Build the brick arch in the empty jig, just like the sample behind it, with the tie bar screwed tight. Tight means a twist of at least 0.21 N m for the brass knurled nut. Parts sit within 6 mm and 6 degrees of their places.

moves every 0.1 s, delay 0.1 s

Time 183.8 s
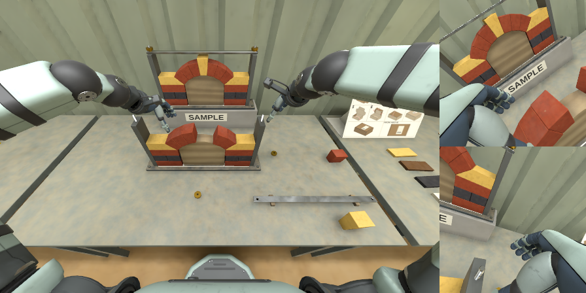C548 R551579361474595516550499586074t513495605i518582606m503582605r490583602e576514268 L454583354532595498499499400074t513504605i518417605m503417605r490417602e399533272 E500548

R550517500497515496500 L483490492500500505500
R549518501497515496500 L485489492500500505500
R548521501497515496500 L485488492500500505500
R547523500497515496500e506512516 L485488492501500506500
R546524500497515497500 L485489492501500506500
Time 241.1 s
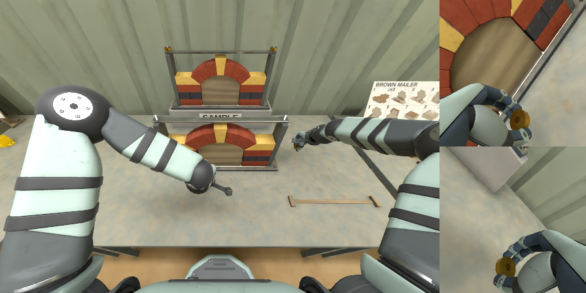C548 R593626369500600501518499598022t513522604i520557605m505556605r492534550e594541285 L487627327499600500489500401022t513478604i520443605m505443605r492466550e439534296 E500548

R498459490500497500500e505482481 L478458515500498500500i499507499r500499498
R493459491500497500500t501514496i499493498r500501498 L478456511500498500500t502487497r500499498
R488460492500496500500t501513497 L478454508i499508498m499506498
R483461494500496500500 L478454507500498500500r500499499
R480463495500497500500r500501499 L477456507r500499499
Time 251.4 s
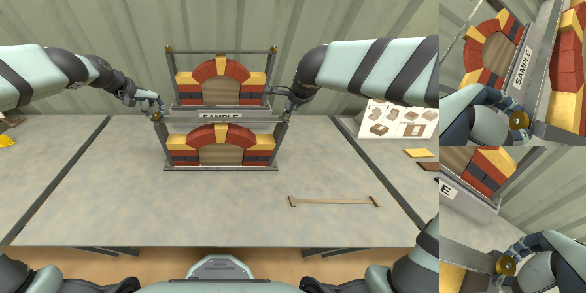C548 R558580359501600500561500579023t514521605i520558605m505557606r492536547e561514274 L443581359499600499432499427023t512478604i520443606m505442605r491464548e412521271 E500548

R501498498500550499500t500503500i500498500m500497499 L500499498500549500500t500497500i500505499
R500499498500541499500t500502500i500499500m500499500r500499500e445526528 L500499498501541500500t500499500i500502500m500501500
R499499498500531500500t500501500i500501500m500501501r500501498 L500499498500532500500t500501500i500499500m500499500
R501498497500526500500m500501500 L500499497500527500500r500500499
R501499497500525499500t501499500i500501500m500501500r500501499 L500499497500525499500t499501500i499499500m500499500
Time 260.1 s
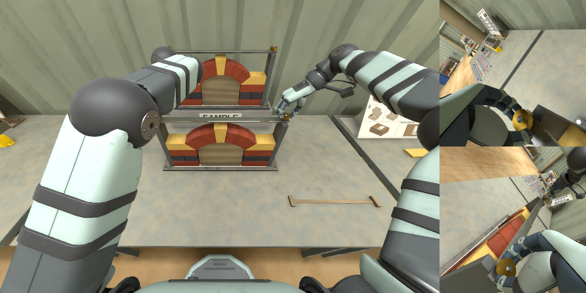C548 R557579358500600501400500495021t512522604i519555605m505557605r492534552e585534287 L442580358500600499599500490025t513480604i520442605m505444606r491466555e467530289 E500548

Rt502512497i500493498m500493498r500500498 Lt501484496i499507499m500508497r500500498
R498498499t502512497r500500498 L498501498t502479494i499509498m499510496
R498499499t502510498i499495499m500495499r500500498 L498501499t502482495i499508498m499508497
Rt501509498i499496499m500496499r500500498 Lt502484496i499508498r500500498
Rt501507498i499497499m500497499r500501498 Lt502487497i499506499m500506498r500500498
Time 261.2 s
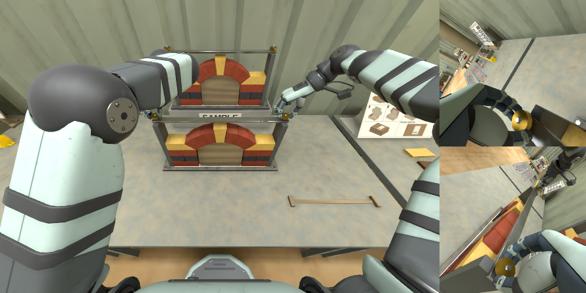C548 R556579359500600501403500524023t512521604i521555606m506557605r492535548e586527279 L441580358499600499593501463022t513480605i520443605m506446605r492466549e454519281 E500548

R498499499500549500500t502505499i499498499r500500501e506482473 L499501499500548499500t500495499i500502500
R499499499500551499500t502504499i500499500m500498500r500499502 L500500499500550499500t499496500i500501500m499500500r500500501
R499499499500550499500t502505499 L500500499500550499500t499497500r500500502
R499499499500551500500t502506499i499497499m500496499 L500500499500550499500t499499500
R500499499501551500500t502507499 L500500499500550500500r500500502
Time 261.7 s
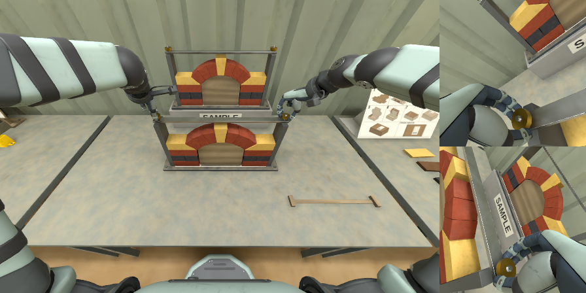C548 R557579359501600500463501593023t512521604i520556606m505558606r492535550e584517268 L442581359499600499526499403023t513478605i520441606m505445606r492465550e427513268 E500548

R500499499500551499500t502506499i499497499r500500499 L501500498500550500500i500502499r500501502
R500499498500551500500t501505499 L501500498500550499500t499500499r500501502
R500499498501550500500 L501500498500549499500m501501499
R501499498500551500500t500505499m500495498 L501499497500550500500t500499499i500503499m501502499r500500501
R501499498500552500500 L501499496500551500500t501494499i499506499m501504499
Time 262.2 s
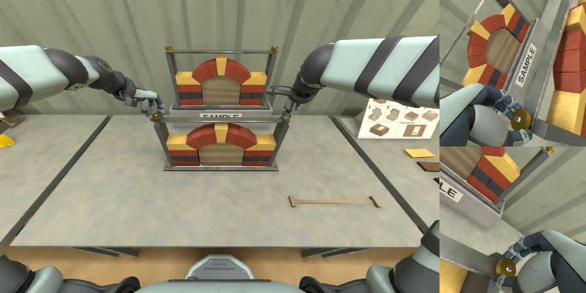C548 R558579359501600500556500583022t514522604i520556605m505558606r492535549e559514275 L443581359500600499436500423024t512479604i520441605m505444606r492466553e413521271 E500548

R501500497500549500500t500504499i500497499m500496499 L501499496500548500500t501493499i499505499m500505498r500499499
R501499496500539500500t500501500i500499500m500499500e449527527 L500499496500538500500t501497500i499502500m500502499r500499500
R501498496500529500500t500499500i500501500m500501500e457528521 L500499496500528500500t501504500i500497500m500496499r500500501
R501498495500525500500m500501500e464534525 L500498496499525500500t500508501i500494500m501492500r500501503
R501499496500523500500t500499500i500501500m500501500e469543527 L501498496499522501500t500509501m501493500
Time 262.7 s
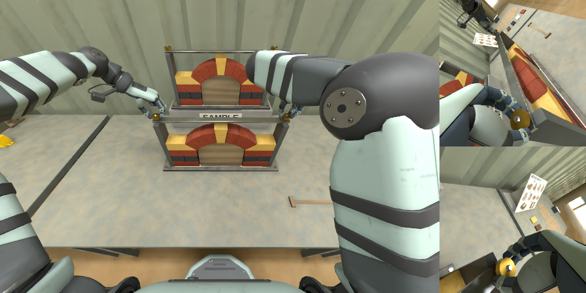C549 R557579358500600500599500516026t514520605i521558606m505559606r492535549e535527288 L442580358501600500400501492029t513480604i520438605m505439605r492466554e414532284 E500548

R499500498500514500500t500499500i499500500m500501500e479534520 L501499498500514501500i500496500m501495500
R499500499500502500500t500497500i499503500m500504500 L501499499500504500500t500503500i500499500
R502500497499490500500t500494500i499506499m500506500r500499502e512485493 L502498498500492500500m500500499
R503500497500480500500i500506499m500506499r500499504 L502498498500481500500m500501500
R502498497501477500500t499496500i500504500m500503500r500499505 L502498497500476500500
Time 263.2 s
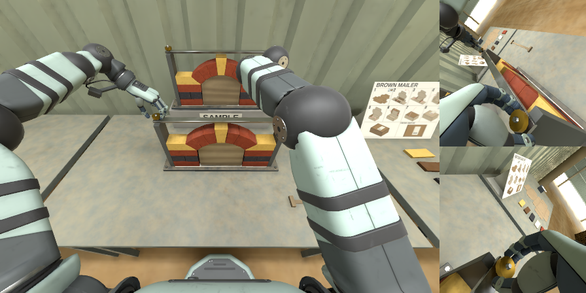C549 R557579358500600499599500514034t513517605i520563605m505564606r492534550e536527288 L443580358500600499400500495039t512486605i520435605m506435605r492466555e414531284 E500548

R501498498501476500500i500501500r500500504 L502499498500475500500
R501501499500467500500i500499500m500499500r500500503 L501500499500467500500
R501501500500455500500 L501501500500456500500
R501500499500450501500m500499500 L502500499500451500500
R501500497500449501500 L502499498500451501500
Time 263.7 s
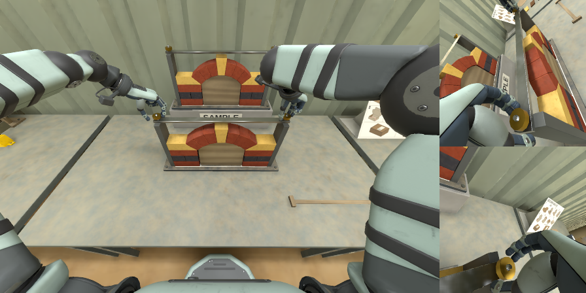C548 R557579359501600499569500572038t513514605i520565605m505565605r492534555e560513274 L443581358501600499425500434038t512486605i520435605m506435605r492466555e413521271 E500548

R501501498500448501500 L501500499500450501500e517483487
R501501500500448500500 L501500500501450501500
R501500501500449500500e546515494 L501500500500450501500
R502500500500449501500 L501499500500450500500
R502500500500449501500 L501499500500450500500
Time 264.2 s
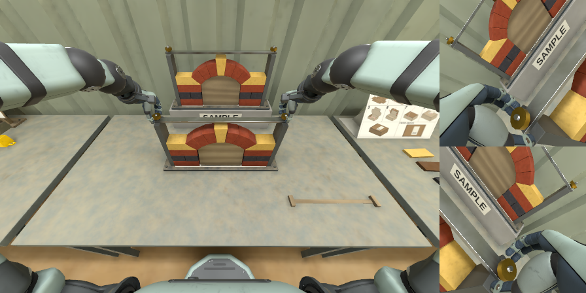C548 R556579359501600500478500597038t513514605i520565605m505565605r492534555e585518268 L442581359500600499511499401038t512486605i520435605m506435605r492466555e429512269 E500548

R501500499500449500500t500501500m500499500 L501499499500450500500t500499500i500501500m500502500
R500500499500449500500t500505500i500496500m500495500 L500500499500450500500t500495500i500505500m500505500
R500499499500449500500i500495500 L499501500500450500500m500505500
R500500499500453500500t500505500m500495500 L499501500500453500500t500495500i500505500m500506500
R499500499500457500500t500504500i500495500m500495500 L499501499500458500500t500495500i500505500m500505500
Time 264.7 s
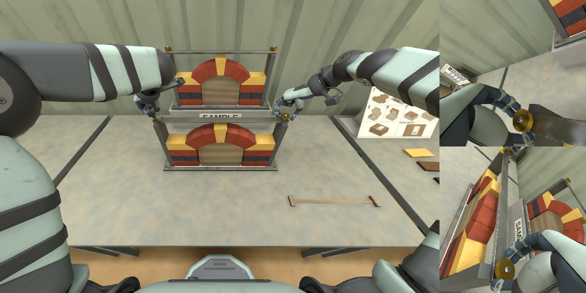C548 R557579359501600501407500535030t513518605i520561605m505561605r492534555e587528281 L441581359499600500588500452030t512482605i520440605m506440605r492466555e456519282 E500548

R498500498500465500500t500504500i500496500 L500500498500467500500t501498500i500501500m500501500
R498499497500481500500t500505499i500498500m500498499 L502500499500482500500t502489498i499504499m499503498r500500499
R498499497t501515496i499494498m500493497r500500498 Lt503482495i499506498m499506497r500500497
Rt501515496i499494498 Lt501488497i499505499m500505498
Ri499494498r500500497 L498499496t501489497m500505498
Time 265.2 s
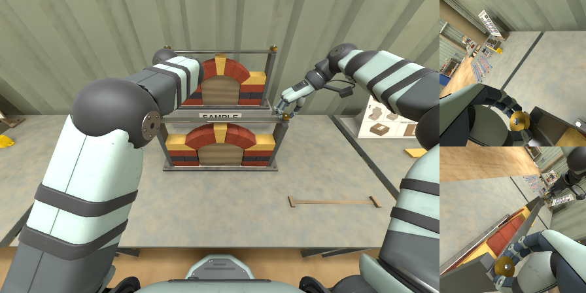C549 R557579358500600501400500495022t512522604i519557605m505556605r492534554e584534287 L442581359499600500599501490023t513478604i520443605m505443605r492466553e467530289 E500548

R498498497500506500500t502515496i499494499m500494498 L497499496500505499500t501487496i499506498m500507497r500500498
R498498497499521500500r500500498 L496499496499519499500r500500498
R497498497499534500500t502515496i499493499m500493498r500500498 L496499496499532499500t500485496i499509498m500509498r500500498
R497498497500542500500r500500498 L497499497500541499500t499483495r500500498
R497498497500547500500t503514496m500494498r500500498 L498499498500547499500t498481494i499510498m500509498r500500498
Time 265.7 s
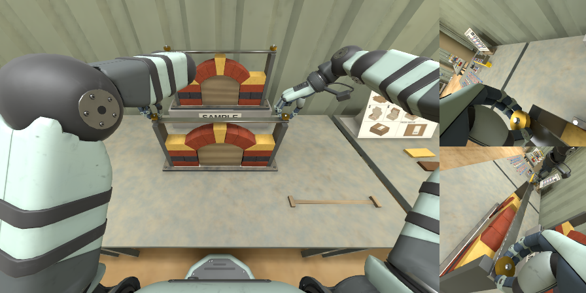C549 R556579358500600500405500532021t511522604i519556605m505556605r492534551e587526277 L442581358500600498590500456022t515478604i520443605m505444605r492466551e451517279 E500548

R497498497500550499500t503512497i500495499m499495499r500500498e502483475 L498499497500550499500t498482495i499509498m499508497r500499498
R497498498500551499500t504510498i500497499m499496499r500500498 L498499497501550499500t497485496i499508498m499507498r500499498
R498498498500551500500t504508498r500501498 L498499497500550500500t496488497i499506499m500506498
R498498498500552500500t505507499i500498499m500497499 L498499497500551500500t496491497i500505498m500505498r500499499
R498498498500551499500t504506499 L498500498500550499500t495494498i500504499m501504498r500499499
